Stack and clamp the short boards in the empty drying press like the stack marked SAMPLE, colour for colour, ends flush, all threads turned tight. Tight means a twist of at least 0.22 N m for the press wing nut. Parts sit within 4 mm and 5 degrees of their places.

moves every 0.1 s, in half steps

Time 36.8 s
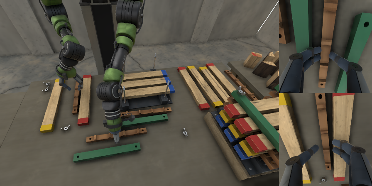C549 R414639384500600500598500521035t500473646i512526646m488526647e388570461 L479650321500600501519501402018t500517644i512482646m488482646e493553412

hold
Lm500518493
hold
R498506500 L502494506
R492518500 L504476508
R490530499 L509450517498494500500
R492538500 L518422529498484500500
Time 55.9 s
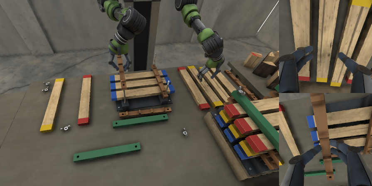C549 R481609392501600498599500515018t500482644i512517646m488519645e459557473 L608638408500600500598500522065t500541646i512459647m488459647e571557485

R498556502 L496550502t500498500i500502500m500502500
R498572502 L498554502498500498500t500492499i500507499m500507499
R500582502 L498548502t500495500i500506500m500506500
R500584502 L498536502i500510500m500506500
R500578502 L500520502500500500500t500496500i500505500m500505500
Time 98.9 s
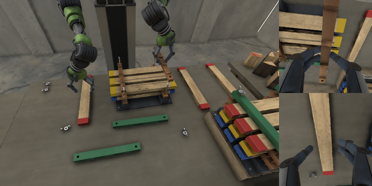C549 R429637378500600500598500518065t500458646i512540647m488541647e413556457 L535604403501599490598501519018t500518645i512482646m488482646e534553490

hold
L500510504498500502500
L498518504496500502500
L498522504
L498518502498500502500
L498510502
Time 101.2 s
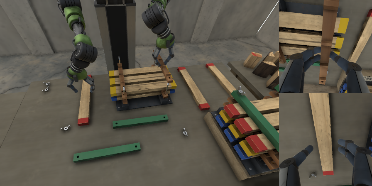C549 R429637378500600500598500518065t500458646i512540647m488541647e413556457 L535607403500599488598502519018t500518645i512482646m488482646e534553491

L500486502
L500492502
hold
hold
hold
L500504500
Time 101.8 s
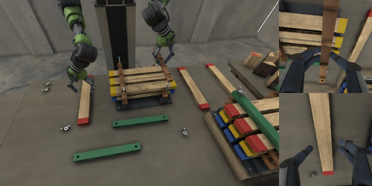C549 R429637378500600500598500518065t500458646i512540647m488541647e413556457 L535606403500599488598502519018t500518645i512482646m488482646e534553491

L500508500
L500512500
L498512502
L496508502
L496504502
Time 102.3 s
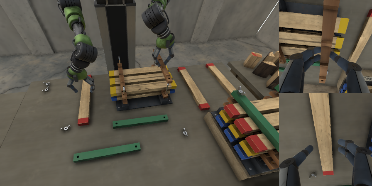C549 R429637378500600500598500518065t500458646i512540647m488541647e413556457 L534608403500599488598502519018t500518645i512482646m488482646e534553491

L498502502
L500502502
L502502502
L504504502
L502506502
hold
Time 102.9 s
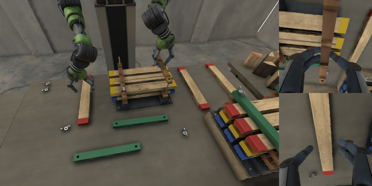C549 R429637378500600500598500518065t500458646i512540647m488541647e413556457 L535609403500599488598502519018t500518645i512482646m488482646e534553491

L498502502
L498502502
hold
L500500502
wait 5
L502498502
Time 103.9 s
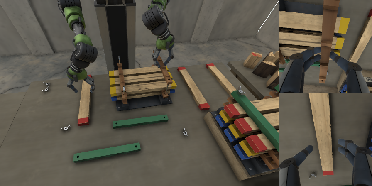C549 R429637378500600500598500518065t500458646i512540647m488541647e413556457 L535609403500599488598502519018t500518645i512482646m488482646e534553491

hold
hold
hold
R498516502 L500512502
R498534502 L500528502
R498552502 L500550502
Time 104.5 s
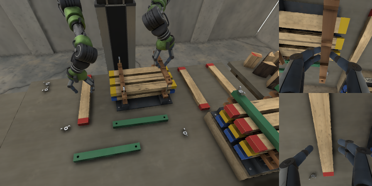C549 R429639378500600500598500518065t500458646i512540647m488541647e413556456 L535611403500599488598502519018t500518645i512482646m488482646e534553491

R498556500t500504500i500496500m500496500 L500564502
R498550500t500512500i500488500m500488500 L500566502
R500538500 L500562502
R500522502t500501499i500499499m500499499 L500548502
Rt500506498i500496499m500497499 L500534502t500489496i500510497m500510497
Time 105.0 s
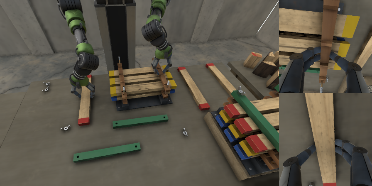C549 R429649378500600500598500518048t500467646i512532647m488532647e415556453 L535624403500599488598502519018t500518645i512482646m488482646e534553490

Rt500515495i500489497m500490497 L500520502t500496499i500503499m500503499
Rt500527492i500479495m500480495 Lt500501500i500499500m500499500
Rt500525492i500479494m500480495 Lt500502500i500498500m500498500
Ri500479494m500480495 Lt500503500i500497500m500497500
Ri500478494 Lt500504500i500496500m500496500
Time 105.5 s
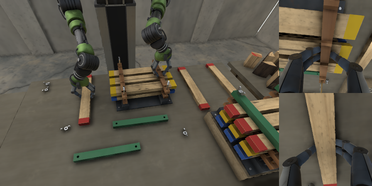C549 R429649378500600500598500518044t500470644i512531646m488531646e415556453 L535626403500599488598502519024t500521645i512479646m488479647e533553489

Lt500505500
Rm500480495
hold
Li500499500m500499500
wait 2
R500482500500496500500 L506480502
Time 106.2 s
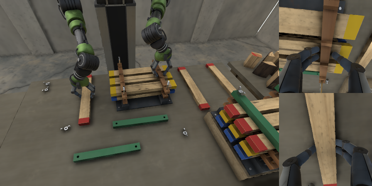C549 R429649378500600500598500518044t500470644i512531646m488531646e415556453 L535626403500599488598502519032t500525645i512476646m488476647e533553489

R498462498500494500500 L516460505
R498438492498486500500 L540440506
R497422484498478500500 L567434512502500500500t500505500i500496500m500496500
R495412478500468500500 L599446514t500513500i500487500m500487500
R494410470500462500500 L621466517504500498500t500516500i500484500m500484500
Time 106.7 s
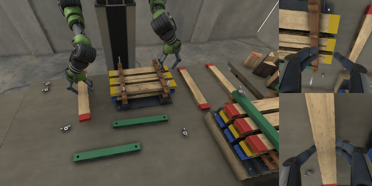C549 R428635375500600500595500532044t500470644i512531646m488531646e413556457 L547615404499599489598503519047t500533645i512469647m488469647e529552493

R492410467500458500500 L635492520
R492412465500456500500 L639510520504498498500
R494412466500454500500 L641524520504498498500
R494414466500454500500 L641530518504500498500
R494418468500458500500 L641532520504500496500
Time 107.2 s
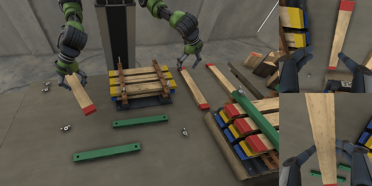C549 R427618368500600500580500560044t500470644i512531646m488531646e414555460 L575618408499600492598503519065t500542645i512459647m488459647e516554485

R494424470498460500500 L643532520504500496500
R495432474498466500500 L641532520504500498500
R495442480498470500500 L641532518504500498500
R497454484500478500500 L641532518504498498500
R497466488500484500500 L641532518506498498500
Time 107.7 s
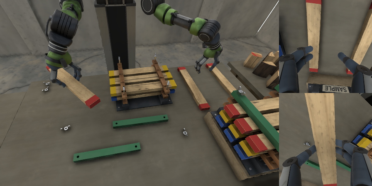C549 R426605363500600500565500576044t500470644i512531646m488531646e415555460 L604625412499600495598502520065t500542645i512459646m488459647e521557469

L641532518
L641532518504500498500
R500496502 L635530520504500498500
L629528519504500498500
L611528516504500498500
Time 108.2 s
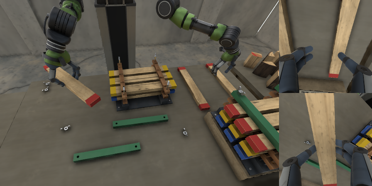C549 R426604362500600500563500578044t500470644i512531646m488531646e415555459 L632632415499600498598501520065t500542645i512459646m488459647e540556455

L593528513
L568528510502500498500
L546524507
L524516505
L510508503
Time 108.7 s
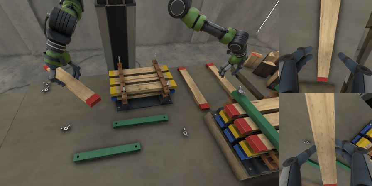C549 R426604362500600500563500578044t500470644i512531646m488531646e415555459 L645637417499600499598501520065t500542645i512459646m488459647e554553450

hold
hold
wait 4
L496498502
hold
hold
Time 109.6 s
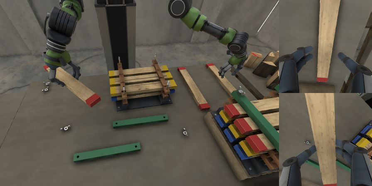C549 R426604362500600500563500578044t500470644i512531646m488531646e415555459 L645637417500600499598500520065t500542645i512459646m488459647e554553450

hold
L498514502
L498532502
L498548502
L498554500t500496500i500504500m500504500
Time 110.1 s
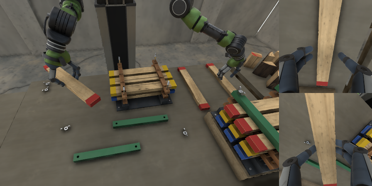C549 R426604362500600500563500578044t500470644i512531646m488531646e415555459 L645643417500600500598500520065t500542645i512459646m488459647e556552449

L498548502t500488500i500512500m500512500
L498536500t500488500i500512500m500512500
L496522502t500498500i500502500m500502500
L498510502t500490498i500507499m500507499
Lt500481494i500514496m500514496
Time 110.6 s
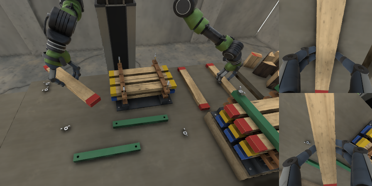C549 R426604362500600500563500578044t500470644i512531646m488531646e415555459 L644649417500600499598500520046t500532645i512469646m488469647e560551447

Lt500474491i500520494m500520494
Lt500476492
Lt500475492i500521495m500521495
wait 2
L496480502
L490462499502502498500
L474440495500508498500
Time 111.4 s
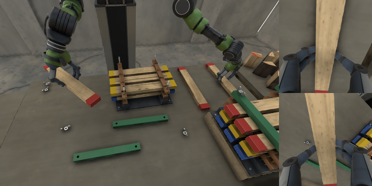C549 R426604362500600500563500578044t500470644i512531646m488531646e415555459 L644647417500600500598500520044t500530644i512469646m488469646e558551448

L453426489500516500500
L423418482500526500500
L401418474500534500500
L385422471500538500500
L382426469500540500500
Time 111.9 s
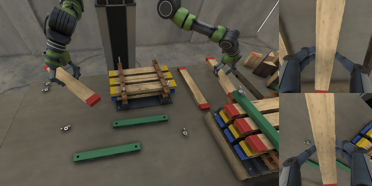C549 R426604362500600500563500578044t500470644i512531646m488531646e415555459 L629632413500600500600500502043t500530644i512469646m488469647e539556456

L380426469500540500500
L380428469498542502500
L380428469498542502500
L380428469498542502500
L380428469500542500500
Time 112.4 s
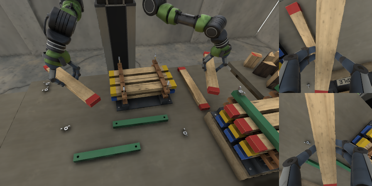C549 R426604362500600500563500578044t500470644i512531646m488531646e415555459 L605617406500600500596499473043t500530644i512469646m488469647e522557467

L378428469500540500500
L380428469500540502500
L380430469498540502500
L378436467498542502500
L374448467500544502500
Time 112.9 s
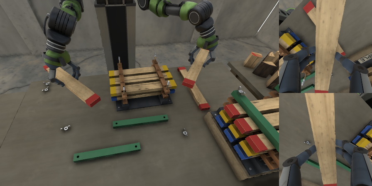C549 R426604362500600500563500578044t500470644i512531646m488531646e415555459 L580603399501600500585499447043t500530644i512469646m488469647e516555480

L368466464500546502500
L364482464500546502500
L362494464500548502500
L362498462498548502500
L362500462498548502500
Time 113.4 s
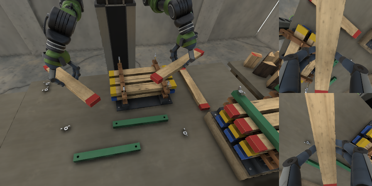C549 R426604362500600500563500578044t500470644i512531646m488531646e415555459 L552599392501600500562500422043t500530644i512469646m488469647e522553489

L362500462498546502500
L360500462500546502500
L362506462500546502500
L372524465500542502500
L390546470500538502500
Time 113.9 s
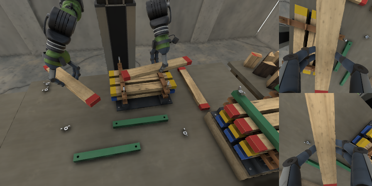C549 R426604362500600500563500578044t500470644i512531646m488531646e415555459 L524600384501600500534500406043t500530644i512469646m488469647e532554486

L415562477500528502500
L439570484500520502500
L463562490500512502500
L478548495498508502500
L490528499
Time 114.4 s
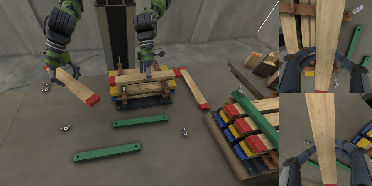C549 R426604362500600500563500578044t500470644i512531646m488531646e415555459 L512612381500600500520500402043t500530644i512469646m488469647e534555480

L494514502
hold
hold
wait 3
L502498502
hold
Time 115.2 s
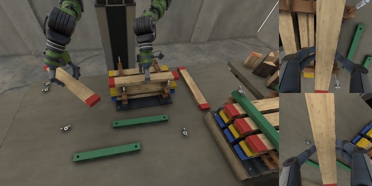C549 R426604362500600500563500578044t500470644i512531646m488531646e415555459 L511615381500600499519500402043t500530644i512469646m488469647e534555480

hold
hold
L500508502
L500518504502500500500
L500524504
L500526502
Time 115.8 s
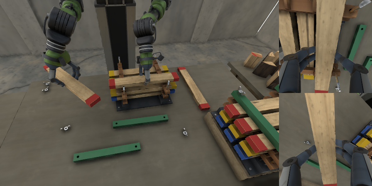C549 R426604362500600500563500578044t500470644i512531646m488531646e415555459 L511617381499600500519500402043t500530644i512469646m488469647e534555480

L500524502
L500522502t500482495i500516496m500516496
L500514502t500494499i500506499m500506499
Lt500501500i500499500m500499500
Rt500523494m500479495 Lt500502500i500498500m500498500
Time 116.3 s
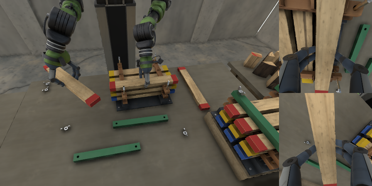C549 R426604362500600500563500578044t500470644i512531646m488531646e415555459 L511621381499600501519501402046t500532645i512468646m488468647e534555480

Lt500503500i500497500m500497500
Lt500503500i500497500m500497500
hold
Li500498500m500498500
Lt500502500
Lt500502501
hold
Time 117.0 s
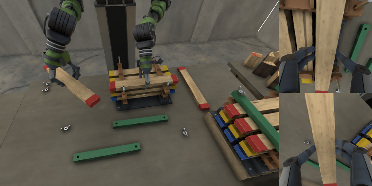C549 R426604362500600500563500578044t500469645i512530646m488530646e415555459 L511621381499600500519501402055t500537645i512465646m488465647e534555480

hold
R512494509500496500500 L504480502500498500500
R527490520500490500500 L510462505500494500500
R548484533500484500500 L527440510498484500500
R565480546500478500500 L545430517500474500500t500504500i500495500m500495500
R583478557500474498500 L563426524500464500500t500505500
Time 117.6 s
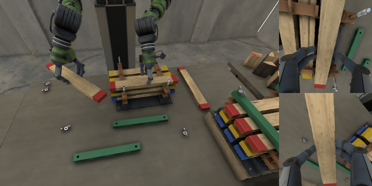C549 R432602366500600500557500582044t500469645i512530646m488530646e413555461 L515614382499600500526500403057t500538646i512464646m488464647e534555482

R596478568500470498500 L575428526500458500500i500495500m500495500
R606482572500468498500 L581438527500454498500
R610490574500466500500 L583452527500452498500
R610500572500464500500 L583470527500452498500
R610510572500464498500 L583488527500452498500
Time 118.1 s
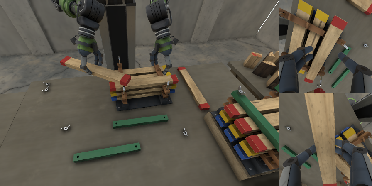C549 R453600380500600499537501593044t500469645i512530646m488530646e403554460 L531602387499600500555500416065t500542645i512459646m488459647e531554487

R610518574502464498500 L583504527500452498500
R610524574502466498500 L583512527500452500500
R610528572502466498500 L583518527500452500500
R610528572502466498500 L583520525500452498500
R610530572502466498500 L581520525502452498500
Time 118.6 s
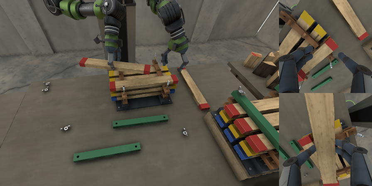C549 R476605395500600500513500599044t500469645i512530646m488530646e401555451 L548604392499600499580500440065t500542645i512459646m488459647e526553488

R610528572500466500500 L581520525502452498500
R604528570500468500500 L581520527500452498500
R598526566500468498500 L583522527500452498500
R585526557502472498500 L583526527500452498500
R571526546502478498500 L583534527500452500500
